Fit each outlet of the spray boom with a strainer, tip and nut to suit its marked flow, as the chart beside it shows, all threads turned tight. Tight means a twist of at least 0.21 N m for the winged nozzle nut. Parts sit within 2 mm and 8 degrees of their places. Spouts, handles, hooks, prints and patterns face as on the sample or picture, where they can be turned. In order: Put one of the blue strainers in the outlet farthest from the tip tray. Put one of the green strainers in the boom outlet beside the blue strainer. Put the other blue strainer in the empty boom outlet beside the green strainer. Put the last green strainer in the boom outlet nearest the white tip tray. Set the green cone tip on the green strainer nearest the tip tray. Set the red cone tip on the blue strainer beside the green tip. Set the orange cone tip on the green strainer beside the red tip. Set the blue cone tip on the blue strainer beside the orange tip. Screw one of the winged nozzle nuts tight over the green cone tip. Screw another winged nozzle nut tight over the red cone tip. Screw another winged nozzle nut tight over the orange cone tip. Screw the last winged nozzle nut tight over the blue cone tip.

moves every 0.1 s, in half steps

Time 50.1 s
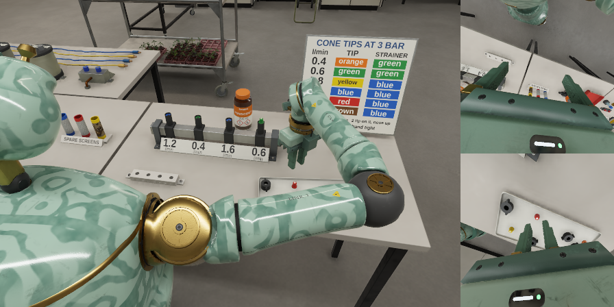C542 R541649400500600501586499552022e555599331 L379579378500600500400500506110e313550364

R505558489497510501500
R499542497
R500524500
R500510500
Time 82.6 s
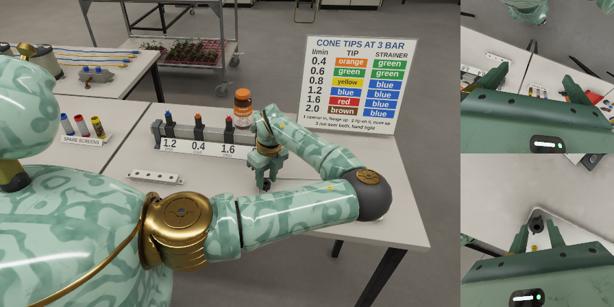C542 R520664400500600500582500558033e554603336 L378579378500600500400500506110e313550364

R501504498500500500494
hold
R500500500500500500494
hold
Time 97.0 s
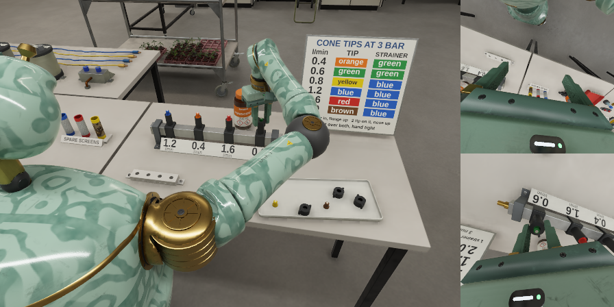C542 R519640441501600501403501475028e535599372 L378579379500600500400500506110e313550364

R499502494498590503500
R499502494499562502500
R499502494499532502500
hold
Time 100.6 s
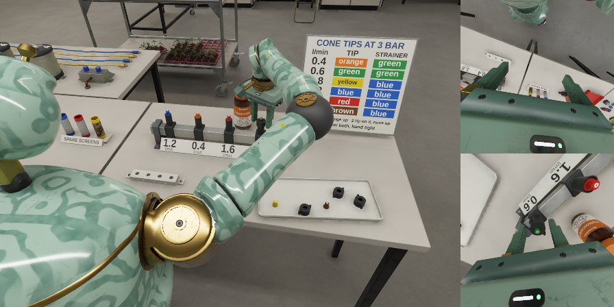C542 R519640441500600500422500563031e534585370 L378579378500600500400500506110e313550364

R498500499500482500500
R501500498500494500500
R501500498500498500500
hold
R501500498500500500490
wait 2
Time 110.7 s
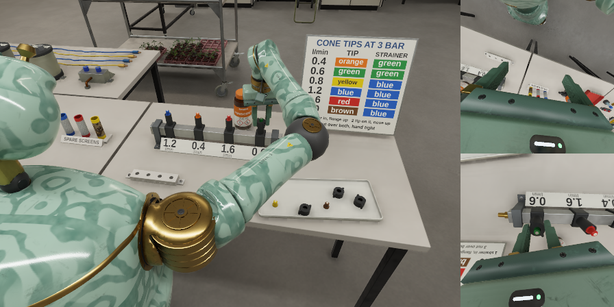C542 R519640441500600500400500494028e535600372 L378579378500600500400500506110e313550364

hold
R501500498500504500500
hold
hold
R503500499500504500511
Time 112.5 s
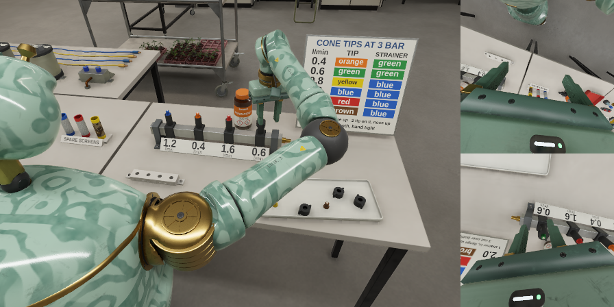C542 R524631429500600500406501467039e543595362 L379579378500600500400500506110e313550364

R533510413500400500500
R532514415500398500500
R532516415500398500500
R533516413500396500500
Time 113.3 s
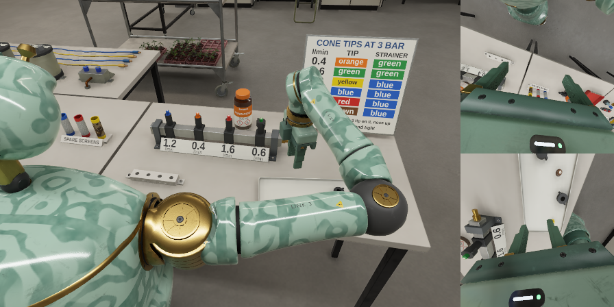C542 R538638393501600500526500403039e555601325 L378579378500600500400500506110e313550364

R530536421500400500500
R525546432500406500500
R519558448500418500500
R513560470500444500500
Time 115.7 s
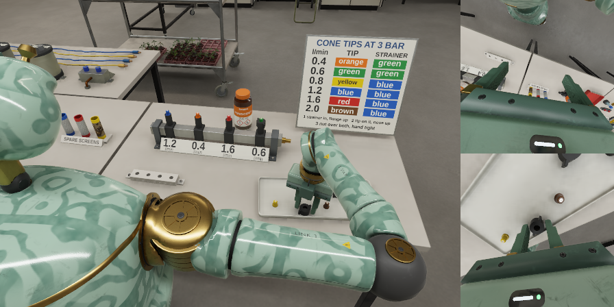C542 R544664376500600500588500453028e554607305 L378579378500600500400500506110e313550364

hold
R500500500500500500494
hold
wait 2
R500476500
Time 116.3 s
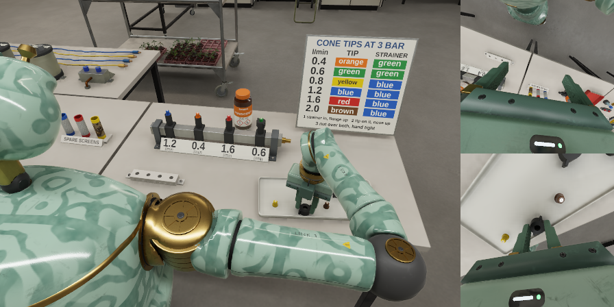C542 R544664376500600500588500453028e554607305 L378579378500600500400500506110e313550364

R500452500
R498438499500496500500
R497434501500488500500
R490424515500462500500
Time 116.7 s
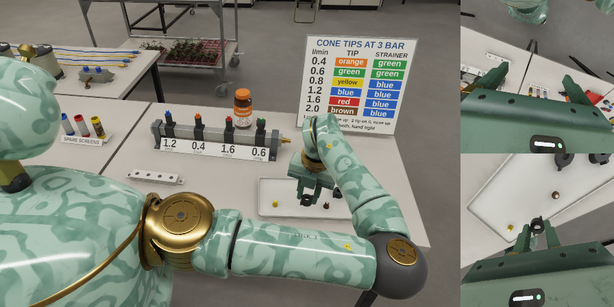C542 R544653376500600500590500457028e554605305 L378579378500600500400500506110e313550364

R478418531500434500500
R466428549500414500500
R457446563500404500500
R451462571500398500500
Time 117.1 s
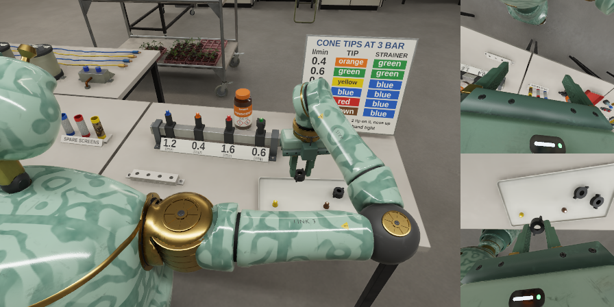C542 R538638386500600500599500513028e555602319 L378579378500600500400500506110e313550364

R450470572500398500500e494482590 Le500498500
R449476574502398501500
R449478577503398499500
R448484576503398499500
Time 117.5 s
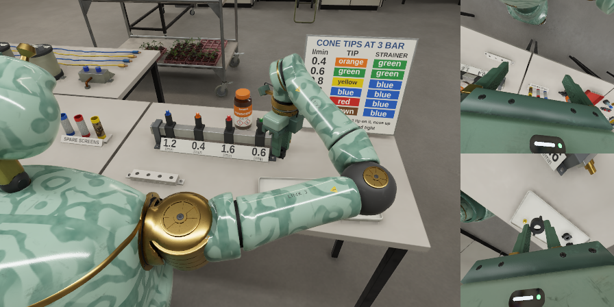C542 R527633402500600499563500577028e553598338 L378579378500600500400500506110e313550364

R448484576502398501500
R448484576502398501500
R449484577502398501500
R448484576502398501500
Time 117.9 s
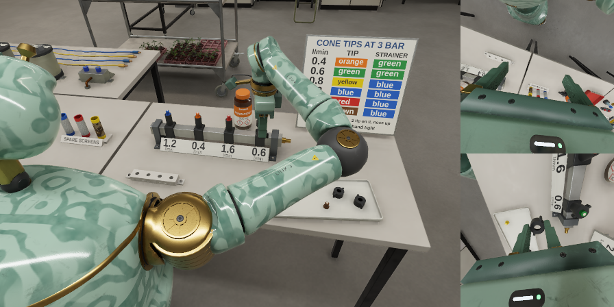C542 R516629418500600499493501600028e546592356 L378579378499600500400499506110e313550364

R448484576503400499500
R448486576504400501500
R449486577503400502500
R451488575502412501500
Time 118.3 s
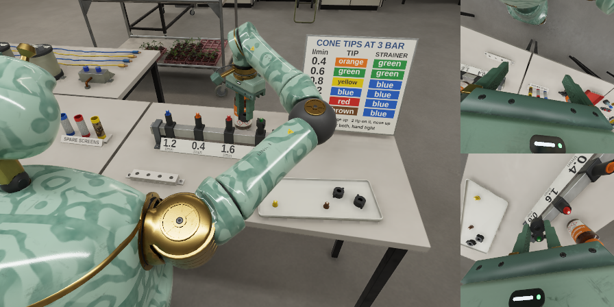C542 R505626435500600499427500569028e534586371 L378579378500600500400499506110e313550364

R452490574503426499500
R457494563503452499500e433466544 Le502500501
R467498548503476499500e437446527
R483502527e459458513
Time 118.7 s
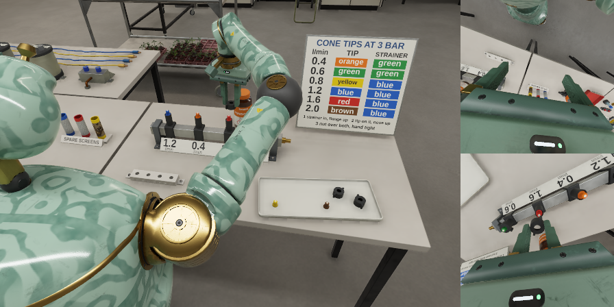C542 R495625448501600499407501536028e519578381 L378579378499600500400499506110e313550364

R495508511e487486501
R502510501
hold
hold
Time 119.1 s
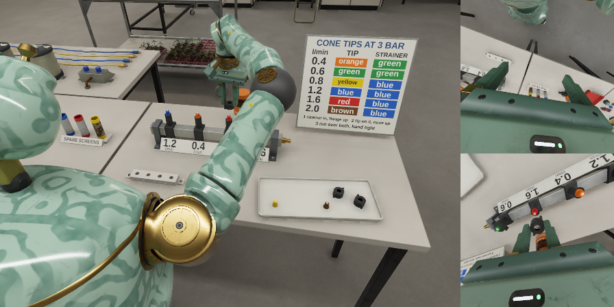C542 R495627450500600500407500536028e517576381 L379579378500600500400500506110e313550364

hold
hold
hold
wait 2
R498504492
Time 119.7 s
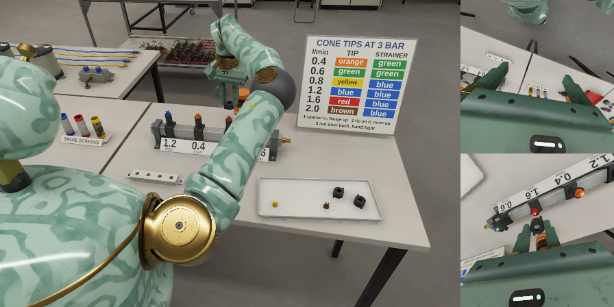C542 R495627450500600500407500536028e517576381 L378579378500600500400500506110e313550364

R496512485
R496522481
R497528483
R498528489
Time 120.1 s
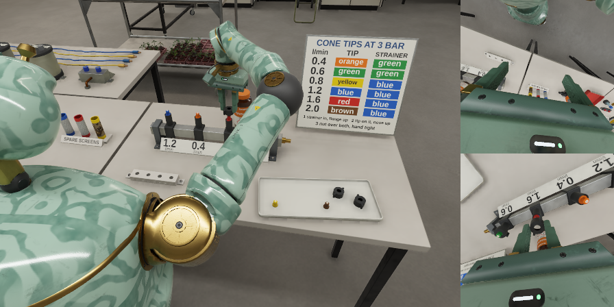C542 R494631447500600500407500536028e521578380 L378579378500600500400500506110e313550364

R499524494
R501520498
R500518500
R500516500
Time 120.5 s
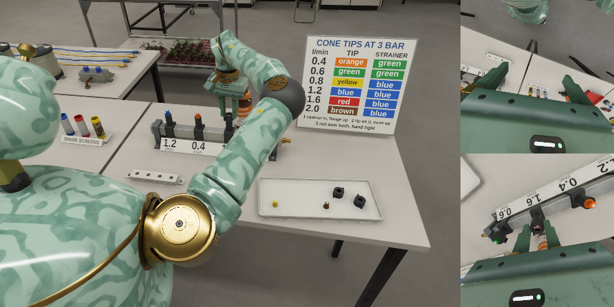C542 R494636446500600500407500536028e522580380 L378579378500600500400500506110e313550364

R501514498
R501508498
hold
hold
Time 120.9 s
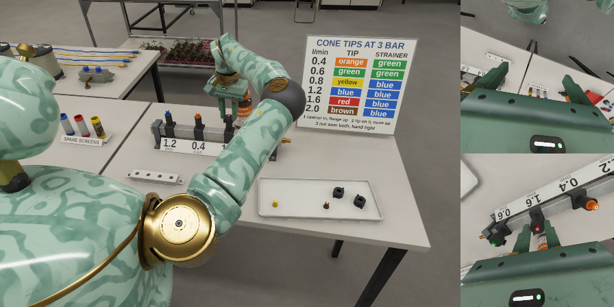C542 R494637446500600500407500536028e523581380 L378579378500600500400500506110e313550364

R500504500499530502500
R503502499500564500500
R503502499500594500500
R503502499500612500500
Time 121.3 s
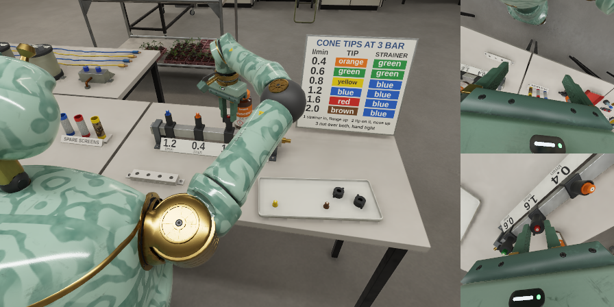C542 R494638446500600500428500570028e523582380 L378579378500600500400500506110e313550364

R503502499498620499500
R503502499497624501500
R501502498497624501500
R501502498498624499500
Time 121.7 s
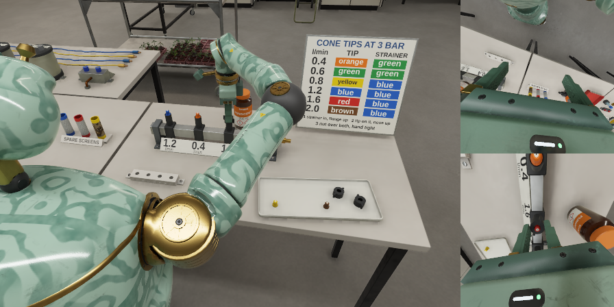C542 R494638446500600500508500600028e523584380 L378579378500600500400500506110e313550364

R501502498498622499500
R501502498497622501500
R501502498497624501500
R502502497497624501500
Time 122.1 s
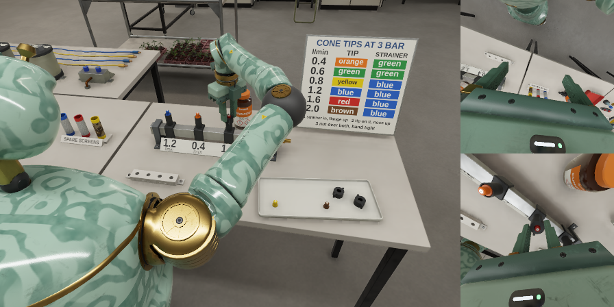C542 R494638446501600500583499556028e523586381 L378579378500600500400500506110e313550364

R499502497499622502500
R499502497499622502500
R499502497499622502500
R499504497497624501500e502524504
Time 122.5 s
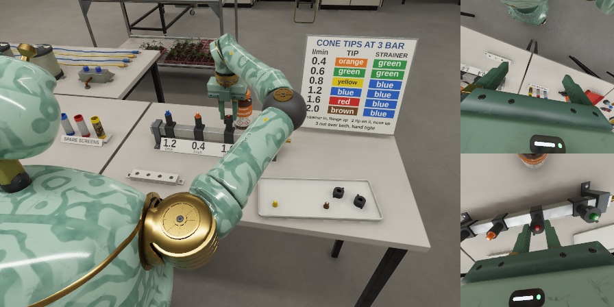C542 R494638446501600501596499471028e524588381 L378579378500600500400500506110e313550364

R499504497499624502500
R499504497499622502500
R499504497499622502500
R499504497499622502500
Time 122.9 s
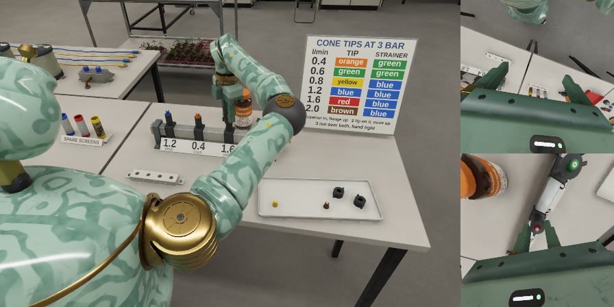C542 R494638446501600501547500412028e524592381 L378579378500600500400500506110e313551364

R499504497497624501500
R499504497497624501500
R499504497497622501500
R499504497497622501500
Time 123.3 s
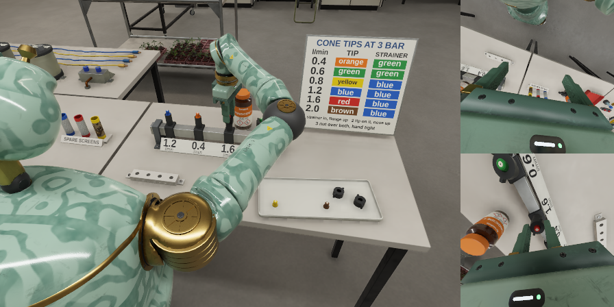C542 R494638446501600501451501413028e524595382 L378579378500600500400500506110e313551364

R498504499497622501500
R498504499499618502500
R498504499499596502500
R499504497499568502500
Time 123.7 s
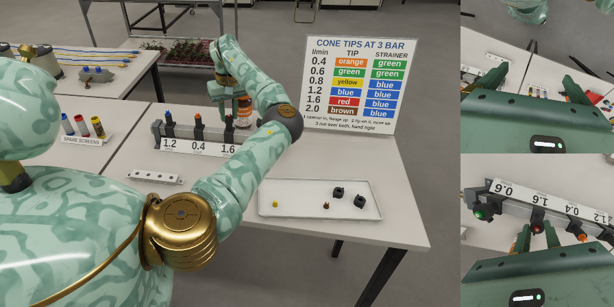C542 R494638446501600500403501476028e524598383 L378579378500600500400500506110e313551364

R501504498499536502500
hold
hold
hold
R500504500499498502519
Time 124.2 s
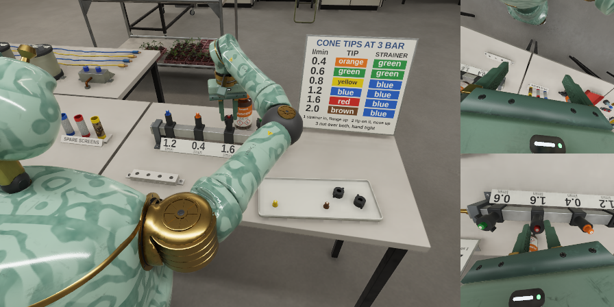C542 R494638446501600500400501491028e524599383 L378579378500600500400500506110e313551364

R500504500499490502500
R500504500499466502500
R501504498501440503500
R501506498502412501500
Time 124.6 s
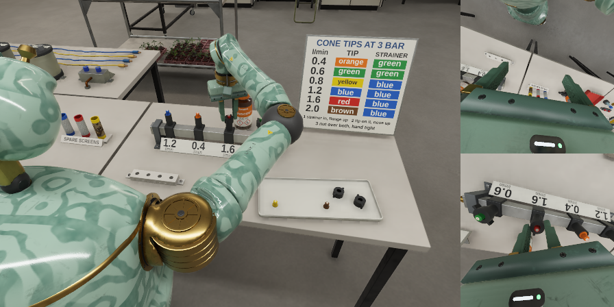C542 R494638446501600500403501475028e524598383 L378579378500600500400500506110e313551364

R500504500502392501500
R498500499500382500500
R498500499500380500500
R500500500502382501500
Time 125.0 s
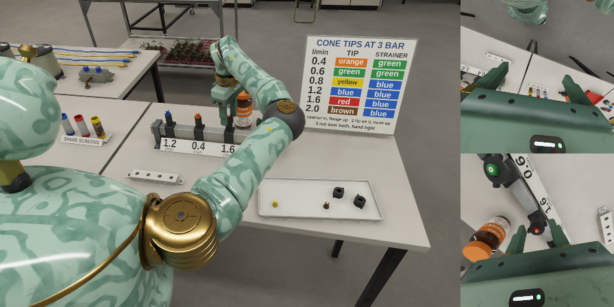C542 R494639446500600500460500408047e524595382 L378579378500600500400500506110e313551364

R502500501502382501500
R501500498503382499500
R498500499503382499500
R500500500500382500500
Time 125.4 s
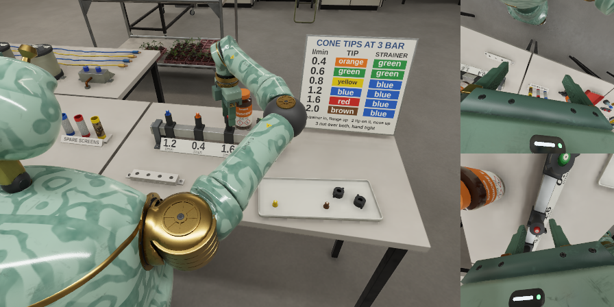C542 R494639446500600500544500410047e524592381 L378579378500600500400500506110e313551364

R500500500500380500500
R501500498502380501500
R501500498502380501500
R501498498503382499500
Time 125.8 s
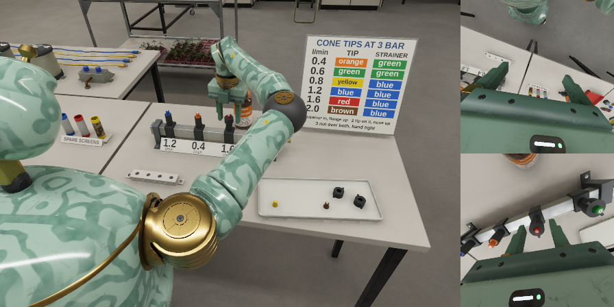C542 R494640446500600500594500467047e524589381 L378579378500600500400500506110e313551364

R498498499503380499500
R498498499500382500500
R500500500500380500500
R500498500502382501500
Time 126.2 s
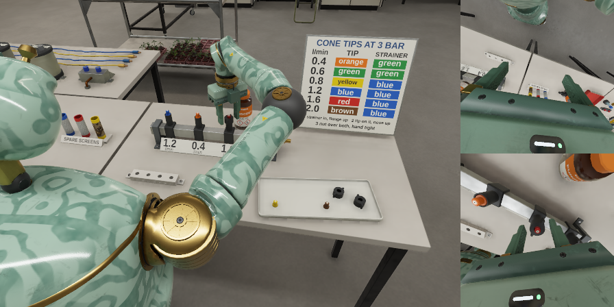C542 R494640446500600500580500561047e524587381 L378579378500600500400500506110e313551364

R500498500502382501500
R501498498500382500500
R500498500500380500500
R500498500503380499500
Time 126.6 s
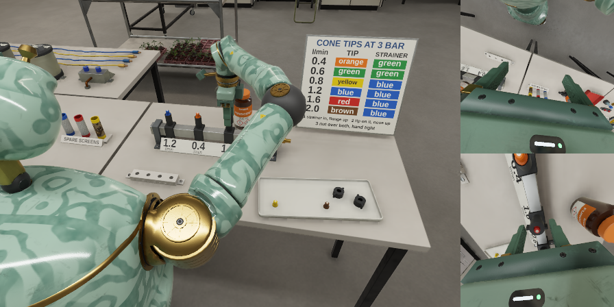C542 R494639446500600500504500600047e523584381 L378579378500600500400500506110e313551364

R498500499502382501500
R501500498500382500500
R500498500500386500500
R498498499500410500500
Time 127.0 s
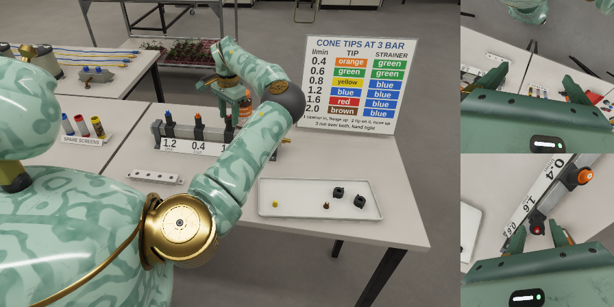C542 R494640446500600500434500575047e523583380 L378579378500600500400500506110e313551364

R499498497500438500477
R501500498500464500500
R501500498502482501500
hold
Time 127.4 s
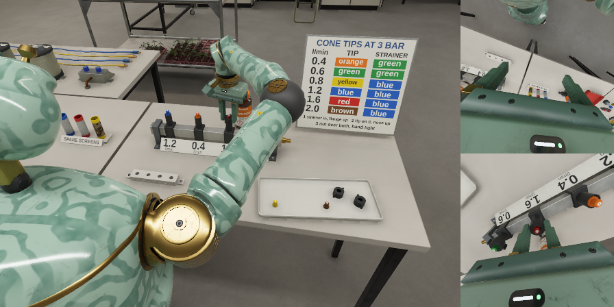C542 R494639446500600500409500542028e523582380 L378579378500600500400500506110e313551364

R500500500500498500500
R500500500500500500495
hold
hold
hold
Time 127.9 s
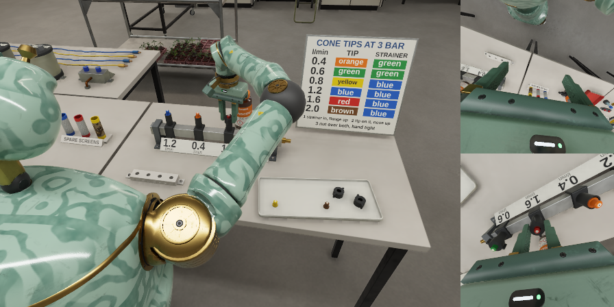C542 R494639446500600500409500541028e522582380 L378579378500600500400500506110e313551364

R501500498500530500500
R501500498500562500500
R501500498500592500500
R501500498498610499500
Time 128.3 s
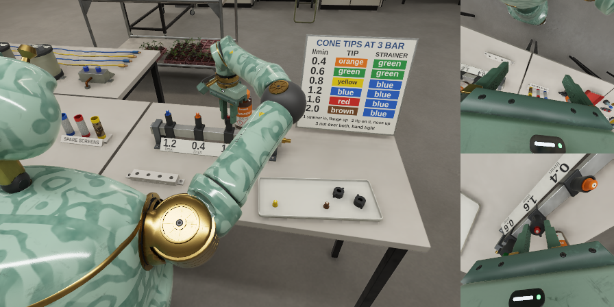C542 R494639446500600500432500574028e523583380 L378579378500600500400500506110e313551364

R499500497498618499500
R499500497500620500500
R499500497499620502500
R499500497497620501500
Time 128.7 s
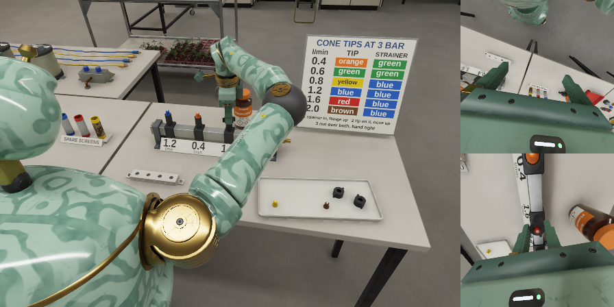C542 R494639446500600500513500599028e523585380 L378579378500600500400500506110e313551364

R499500497497620501500
R499500497497620501500
R499500497497622501500
R499500497497620501500
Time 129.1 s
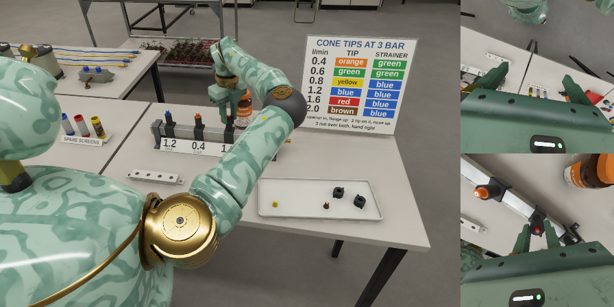C542 R494639446500600500579500562028e524586380 L378579378500600500400500506110e313551364

R498500496497620501500
R499500497500620500500e503518502
R499500497499622502500
R499500497499620502500
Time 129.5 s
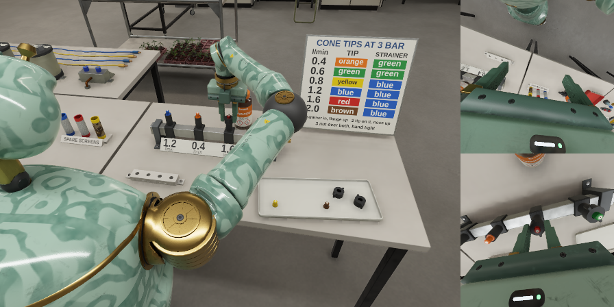C542 R494640446501600500598500478028e524590381 L378579378500600500400500506110e313550364

R499500497497620501500
R499500497497620501500
R498502496498620499500
R499502497498620499500
